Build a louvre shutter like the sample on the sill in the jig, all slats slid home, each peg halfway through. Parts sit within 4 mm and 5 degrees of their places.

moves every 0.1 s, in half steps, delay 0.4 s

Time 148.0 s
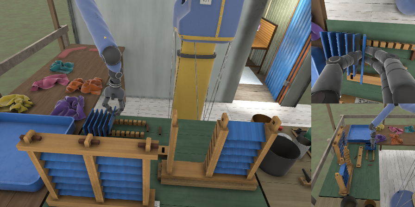C537 R445674465486599500599514495002t500488675i515513677m485513677e404528536

R570498465487468515500e524506444
R570498468485468514500e529504445
R570498468485468514500e529506445
R567498468485468514500e528510450
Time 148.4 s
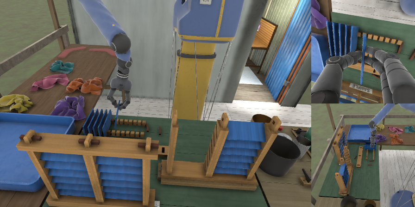C537 R455661460481598492598520507002t500488675i515513677m485513677e405524532

R568496467485468514500
R568498467485468514500
R570498465487468512500
R568498467487468512500e530512460
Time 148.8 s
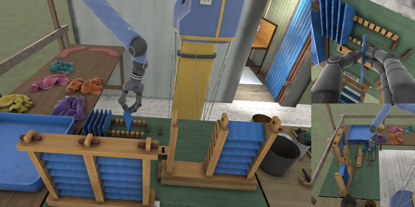C537 R469662452474594477591531527002t500488675i515513677m485513677e412525518

R567498465485468514500e530512460
R567496465484468513500e526514467
R567498468484468513500e520524480
R567498468485468514500e508546497
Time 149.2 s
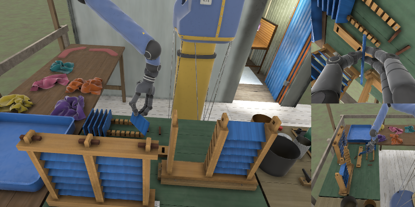C537 R484662444472588462578544544002t500488675i515513677m485513677e420527506

R567496465485468514500
R566502467485468514500
R567498465485468511500e508506494
R568500467485466511500e499510504
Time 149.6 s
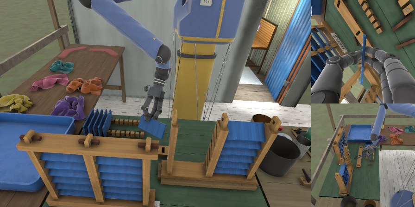C537 R498662436475581446561556556002t500488675i515513677m485513678e428530497

R568496467484466513500e500508500
R566496467484466513500e518488479
R565496464485466511500e534472461
R562496461485466511500e538478459
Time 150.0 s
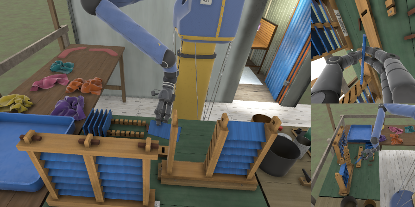C537 R513662427481572434541567562002t500488675i515513677m485513678e432536493

R554500459487472509500e530500471
R542508460489476506500e522526484
R527514463492484503500e508536499
R516516466494490500500e503542505
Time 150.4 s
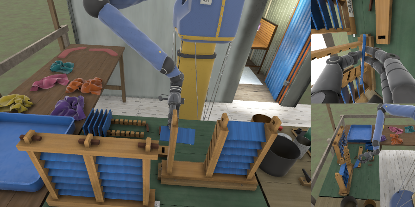C537 R527662420491564424518577562002t500488675i515513677m485513678e437537489

R507508480497496500500e499530507
hold
R503496500
hold
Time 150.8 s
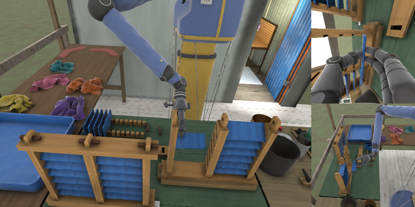C537 R536664411500558419503581558002t500488675i515513677m485513678e441542486

R501498498
R500500494498500499500t500517492i500485494m500483493e492510509
R499504489e491522513
R499506486500500497500e491528516
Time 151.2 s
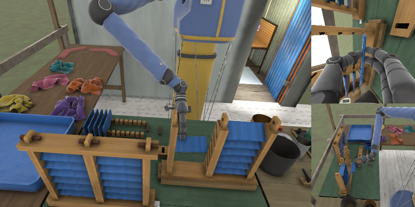C537 R537666408501557418502582557002t500488675i515513677m485513678e441545486

R498504487e493526515
R497504492e488520516
R498504493e493524515
R499504492e493524515
